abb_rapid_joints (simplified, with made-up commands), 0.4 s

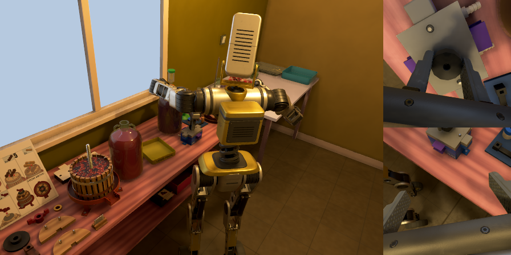R joints 34 45 -28 109 -89 85 -48, 414 -138 248, 1 68 -73, 100 -1 1, 110. L joints 81 25 -109 91 80 -71 -17, 433 105 99, -1 7 -100, 100 6 0, 38. Torso joints 476. Base. Camera -1042 416 999, 84 -18 -52, -17 -98 7
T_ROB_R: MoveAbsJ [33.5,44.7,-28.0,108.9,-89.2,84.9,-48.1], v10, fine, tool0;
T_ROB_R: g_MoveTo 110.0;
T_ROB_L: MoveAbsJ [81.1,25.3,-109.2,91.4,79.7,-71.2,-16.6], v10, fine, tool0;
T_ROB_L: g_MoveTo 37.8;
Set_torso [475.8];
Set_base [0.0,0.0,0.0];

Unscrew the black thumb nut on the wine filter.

T_ROB_L: MoveAbsJ [78.6,26.4,-105.4,89.6,81.6,-72.9,31.3], v40, fine, tool0;
T_ROB_L: g_MoveTo 27.9;
